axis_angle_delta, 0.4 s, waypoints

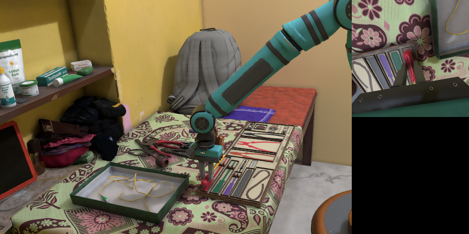R 623 -254 51, 0 0 -100, 78 -63 0, 19. Base. Camera 931 830 725, -18 -91 -36, -97 23 -8

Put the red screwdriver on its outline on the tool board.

position: 0.0 0.0 -1.7; rotation: -0.31 0.47 -0.83 0.3; gripper: 1.3
base: 0.0 0.0 0.0
